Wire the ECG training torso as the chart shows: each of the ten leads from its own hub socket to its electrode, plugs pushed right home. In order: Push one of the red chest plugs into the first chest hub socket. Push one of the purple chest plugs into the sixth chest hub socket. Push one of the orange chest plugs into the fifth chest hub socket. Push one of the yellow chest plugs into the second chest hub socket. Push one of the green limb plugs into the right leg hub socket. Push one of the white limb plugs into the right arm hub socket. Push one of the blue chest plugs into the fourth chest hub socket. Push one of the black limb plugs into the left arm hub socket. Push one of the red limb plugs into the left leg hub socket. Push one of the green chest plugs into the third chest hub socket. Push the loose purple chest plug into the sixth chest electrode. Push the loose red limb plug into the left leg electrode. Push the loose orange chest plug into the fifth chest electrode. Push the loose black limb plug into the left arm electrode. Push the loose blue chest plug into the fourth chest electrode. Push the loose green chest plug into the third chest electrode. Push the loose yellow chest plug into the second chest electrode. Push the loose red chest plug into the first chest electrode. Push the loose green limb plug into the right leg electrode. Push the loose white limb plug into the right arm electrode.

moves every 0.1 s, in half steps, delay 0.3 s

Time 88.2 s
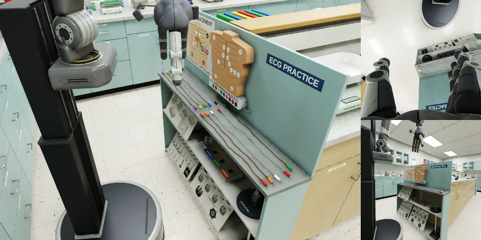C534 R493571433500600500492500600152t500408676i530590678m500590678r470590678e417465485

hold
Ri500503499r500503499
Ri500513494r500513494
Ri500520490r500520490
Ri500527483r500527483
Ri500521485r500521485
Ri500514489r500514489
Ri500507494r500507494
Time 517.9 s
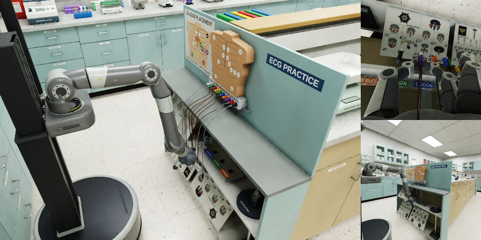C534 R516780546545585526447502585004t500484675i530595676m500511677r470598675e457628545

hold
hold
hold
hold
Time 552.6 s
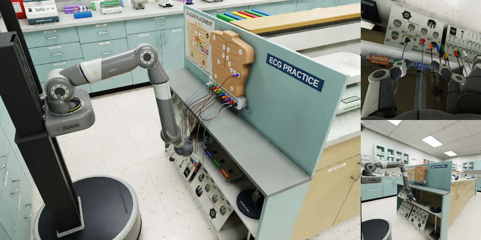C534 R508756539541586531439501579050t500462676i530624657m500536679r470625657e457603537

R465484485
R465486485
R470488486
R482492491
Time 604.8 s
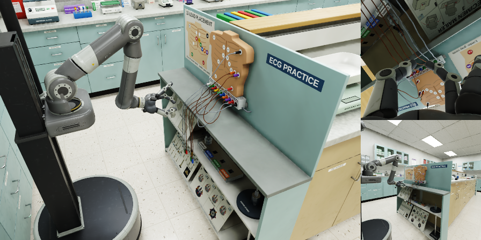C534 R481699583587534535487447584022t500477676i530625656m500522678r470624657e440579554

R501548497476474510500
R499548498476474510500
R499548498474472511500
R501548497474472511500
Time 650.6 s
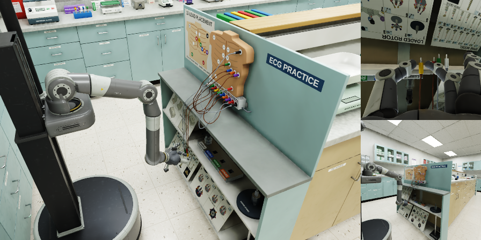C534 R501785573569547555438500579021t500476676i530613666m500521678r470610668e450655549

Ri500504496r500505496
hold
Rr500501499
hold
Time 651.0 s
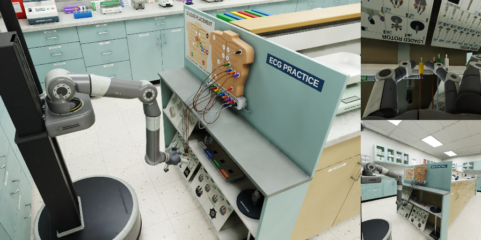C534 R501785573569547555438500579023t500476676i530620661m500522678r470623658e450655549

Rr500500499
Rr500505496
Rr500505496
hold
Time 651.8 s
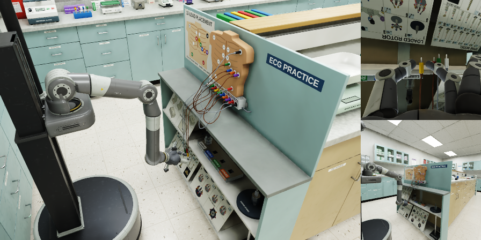C534 R501785573567550555437501577023t500476676i530620661m500522678r470625657e450653551

R504488503475484522500
R504486503475484522500
R504486503475484522500
R504488503475484522500
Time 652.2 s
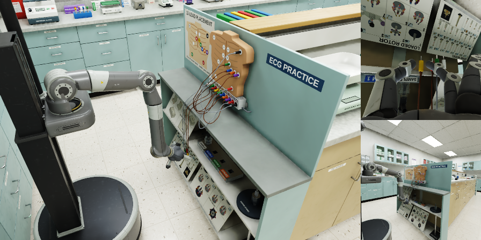C534 R501783574552568552427503569023t500476676i530620661m500522678r470625657e448641560

R504488503476484519500
R504490503480486517500
R504494500488492511500
hold
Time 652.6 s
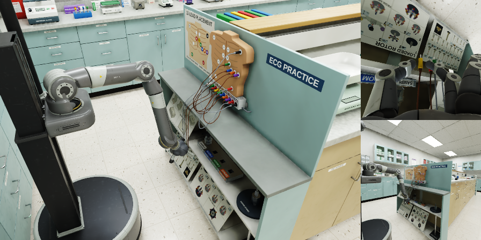C534 R501781574534583544419502559023t500476676i530620661m500522678r470625657e446632566

hold
hold
hold
R500498504498502496500t500505500m500495500
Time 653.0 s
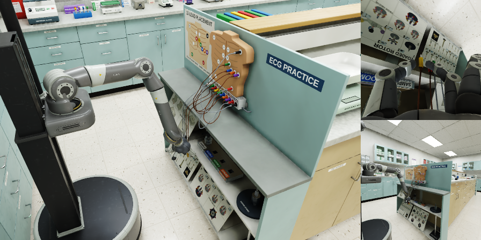C534 R502780574529587540417501556023t500476676i530620661m500522678r470625657e445631567

R501498506499502494500
R500500504501500493500t500505500m500495500
R501500502501500493500t500505500m500495500
Rt500505500m500495500
Rt500505500m500495500
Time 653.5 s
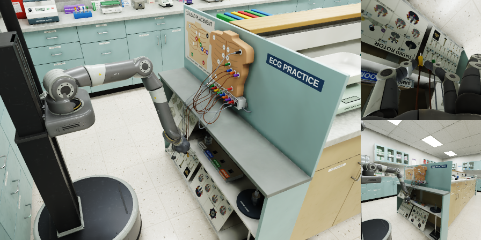C534 R502780575532586540417505556014t500480676i530620661m500517678r470625657e444631569

Rt500505498i500504496m500492497r500499501
Rt500515493i500501499m500476488r500494505
Rt500524487i500497502m500462477r500493506
Rt500526485i500494505m500459474r500493506
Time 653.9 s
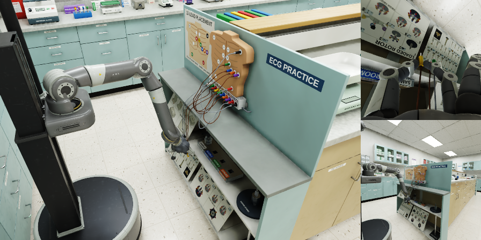C534 R502780575534585540418506556008t500484676i530620661m500515678r470624657e443631569

Rt500527486i500494504m500459474r500492506
Rt500526487i500496503r500492506
Rt500525487i500497502r500492506
Ri500495503m500458474r500492505
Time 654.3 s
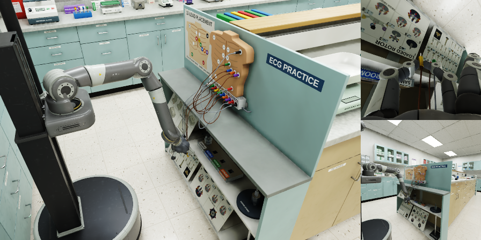C534 R502780575534585540418506556005t500486675i530612667m500514678r470616664e443631569

R499498498i500497502r500492505
R490492485i500496502
R478482471i500496502r500494503
R463460468504506500500
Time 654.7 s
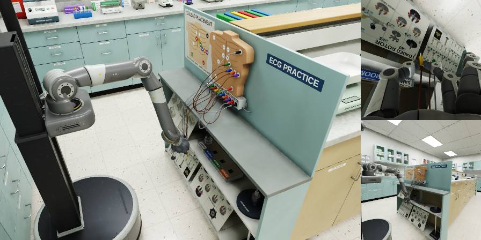C534 R502780575534585540418506556005t500486675i530607670m500514678r470606671e443631569

R449438475512514501500i500495502r500496502
R444420498516522501500i500495502r500496502
R448414521522526502500i500495502
R450412533523528501500i500494502r500497501
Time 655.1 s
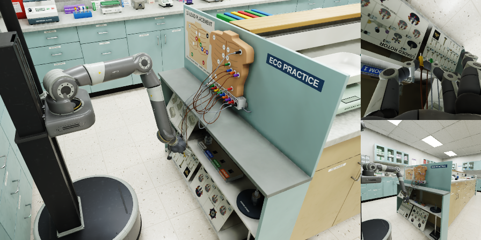C534 R494771569536584541421504561005t500486675i530602673m500514678r470600674e444622569

R450412533523528501500
R454412533523528501500r500498501
R464416530523530501500e480430492
R475424526524530503500
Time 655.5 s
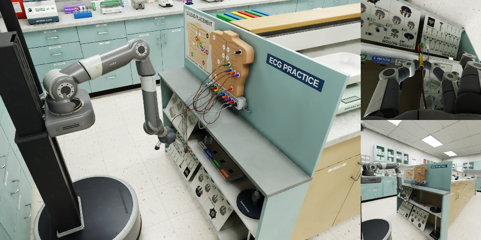C534 R483751575545577546435492576005t500486675i530595676m500514678r470596676e441603568

R483430524526528502500
R493434522525528500500
R499436519523528501500
R499438519524528503500
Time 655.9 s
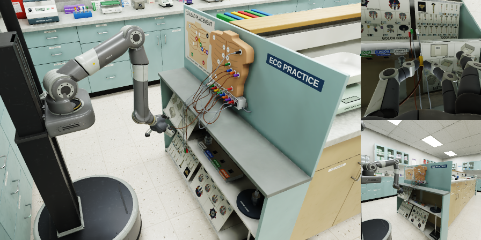C534 R477734581554569548454477586005t500486675i530594676m500514678r470595677e438588565

R499440516526528502500
R501440515525528500500
R500440518523528501500
R499440519523528501500
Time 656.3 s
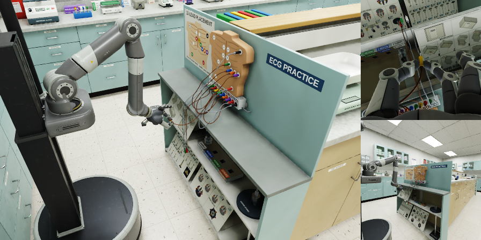C534 R477719584563562547474460588005t500486675i530594676m500514678r470595677e435578560

R499442516523528501500
R499442516523528501500
R500440518523530501500
R500438518523530501500
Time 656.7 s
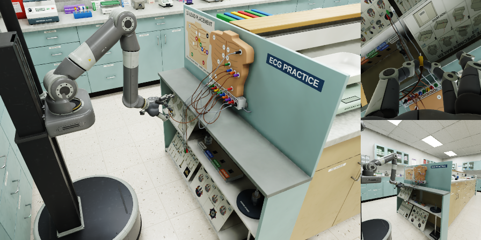C534 R477706588572555542494444583005t500486675i530594676m500514678r470595677e431569557

R501438515523528501500
R506438511525526500500
R509436509527526499500
R516434501526526498500
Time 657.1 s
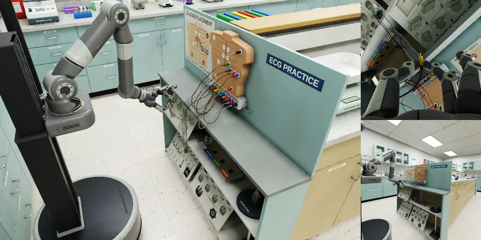C534 R477692591580549534513430570005t500486675i530594676m500514678r470595677e423560555

R521434493527524495500
R527434488529524494500
R530436484529522494500
R529436482528522492500
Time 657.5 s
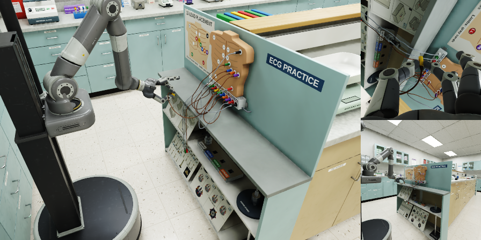C534 R481678591587542527524417551005t500486675i530594676m500514678r470595677e416552551

R530436480528522492500
R531436481529522491500
R531438481529522491500
R531438481528522492500
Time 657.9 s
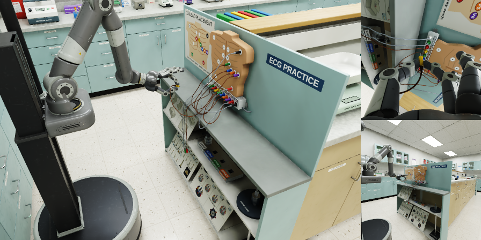C534 R487663587592532520527407527005t500486675i530594676m500514678r470595677e411546546

R531436481528522492500
R531436481529522491500
R531436481530522493500e486486478
R535434481530522493500
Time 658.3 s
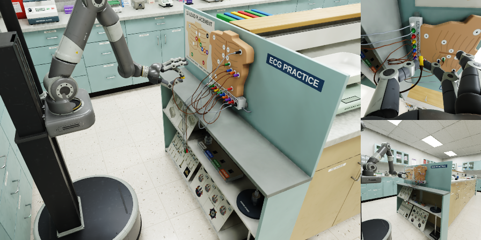C534 R494649583597524510524403501005t500486675i530594676m500514678r470595677e406542542

R543436479528522492500
R554442483523520492500
R569452484521516493500
R579464488515512494500
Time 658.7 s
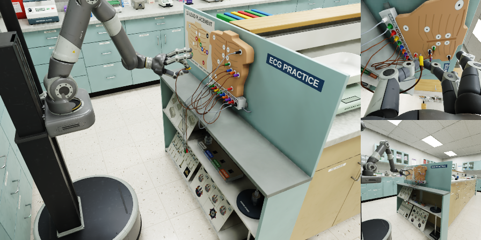C534 R503634578598517499517405475005t500486675i530594676m500514678r470595677e402539537

R583478490509508495500
R582486493507504496500
R580490494505502497500
R576494494
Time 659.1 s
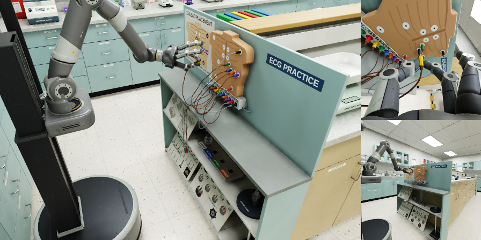C534 R519626575599514490510408462005t500486675i530594676m500514678r470595677e406540536

R570498499
R554500503
R539502506
R520502508t500524488m500457473
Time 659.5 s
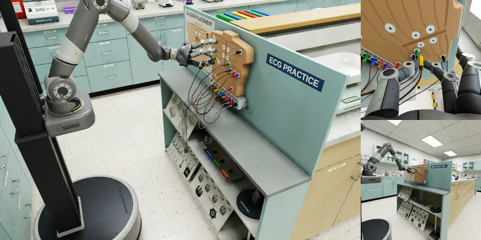C534 R536624574599513489508409459005t500486675i530594676m500514678r470595677e414545537

hold
hold
hold
R500500500i500507497r500508495
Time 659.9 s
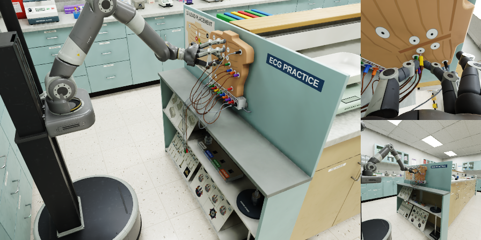C534 R542624575599513490508409460005t500486675i530594676m500514678r470595677e417547538

Ri500516492r500517491
Ri500517491r500517490
Ri500516490r500516489
Ri500516489r500513490
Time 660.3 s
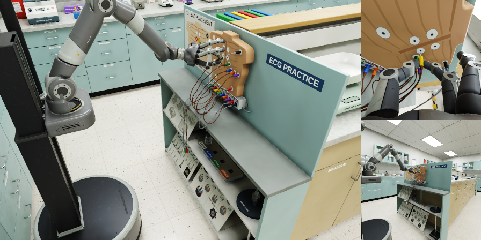C534 R542624575599513490508409460005t500486675i530601673m500514678r470603672e417547538

Ri500513490r500513489
Ri500509492
hold
hold
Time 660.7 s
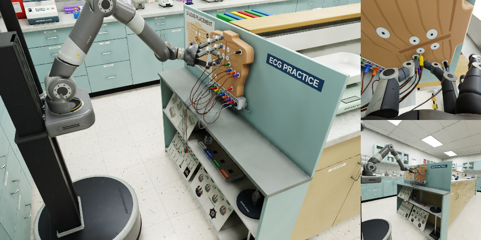C534 R542624575599513490508409460005t500486675i530623659m500514678r470622660e417547538

R503498501502500499500
R508498503
R511500503501502502500
R511500503
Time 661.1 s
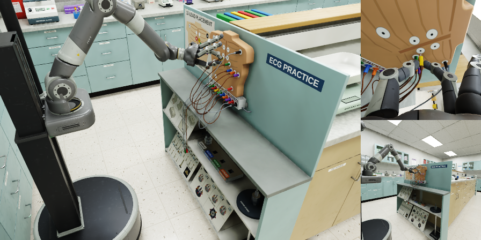C534 R542624576599513490508409459005t500486675i530622659m500514678r470626655e417547538

R510500506500500500500
R509500504
R509500504
hold
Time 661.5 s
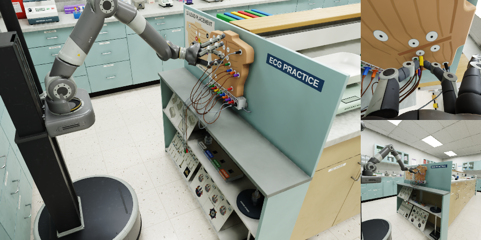C534 R544624576598514489508409459005t500486675i530622659m500514678r470626655e419548539

hold
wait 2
R509498504
R513498507
R514500506
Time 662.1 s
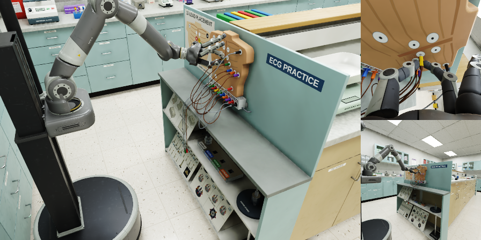C534 R545624577598514489508409459005t500486675i530622659m500514678r470626655e419549539

R514498506
R518500509
R520500508
R514500506
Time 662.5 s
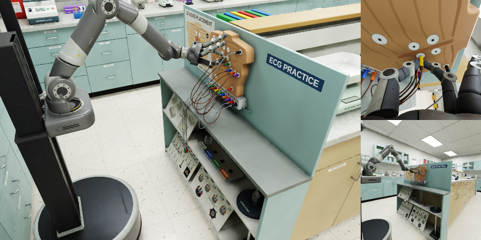C534 R546624577598514489508409459005t500486675i530622659m500514677r470626655e420550540

hold
hold
R511500503t500517492i500504496m500468483
R508500503t500505498i500501499m500490496
R505500502t500499500i500501500m500501500
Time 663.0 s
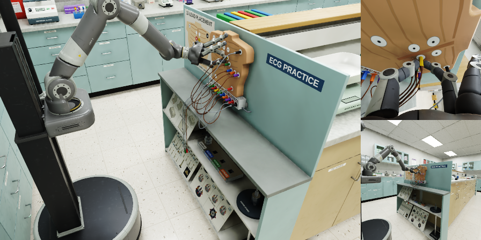C534 R547624578598514489508409459005t500486674i530622660m500514677r470626655e421550540

R501500502t500498500m500502500
R483498502t500497500i500501499m500502500e494494492
R459496504t500495500m500503500
R430500505496498500500t500494501i500502499m500504500r500499501
R409502512492496502500i500502498
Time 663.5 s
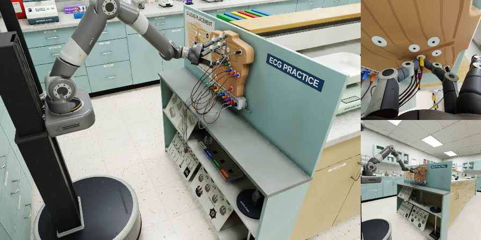C534 R546624578599513489508409459011t500483675i530622660m500518678r470626655e420549539

R398508513488494504500t500496501
R393512511484494504500
R396520512480492504500i500504496
R400532516480488504500
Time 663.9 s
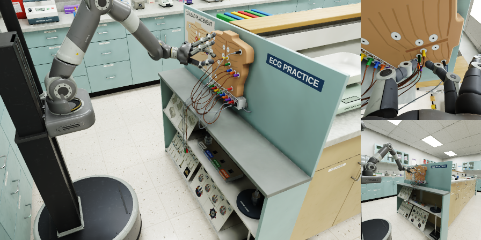C534 R527625580599514492511407464020t500478675i530622660m500521678r470625656e410543538

R413552519478484505500
R425568521473480505500
R437582522471478506500
R445586520473478505500e530524527
